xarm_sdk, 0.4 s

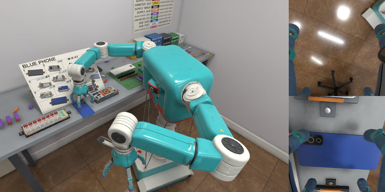R 533 -140 50, 1 0 -100, 34 94 0, 100, tips 0 -57 123, 57 0 123, 0 57 123, -57 0 123. L 423 414 155, 0 0 -100, 0 -100 0, 126, tips 0 73 123, 73 0 123, 0 -73 123, -73 0 123. Base. Camera 500 718 729, -31 -72 -62, -93 36 6
right.set_servo_cartesian([532.9, -139.7, 49.6, 179.8, 0.6, 159.9])
right.set_gripper_position(676)
right.move_thumb(0.0, -57.0, 122.7)
right.move_index(56.5, 0.0, 123.0)
right.move_middle(0.0, 56.7, 122.7)
right.move_ring(-56.6, 0.0, 122.8)
left.set_servo_cartesian([423.2, 413.6, 155.2, 180.0, 0.1, 0.0])
left.set_gripper_position(850)
left.move_thumb(0.0, 72.7, 123.1)
left.move_index(72.8, 0.0, 123.1)
left.move_middle(0.0, -72.8, 123.1)
left.move_ring(-72.8, 0.0, 123.1)
base.move(0.0, 0.0, 0.0)

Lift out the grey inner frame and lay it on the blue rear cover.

right.set_servo_cartesian([506.9, -153.5, 61.1, 179.9, 0.6, 176.0])
right.set_gripper_position(612)
right.move_thumb(0.0, -55.6, 123.3)
right.move_index(52.3, 0.0, 123.5)
right.move_middle(0.0, 51.5, 123.3)
right.move_ring(-51.3, 0.0, 123.5)
left.set_servo_cartesian([423.1, 413.4, 155.2, 180.0, 0.0, 0.0])
base.move(0.2, 0.0, 0.0)
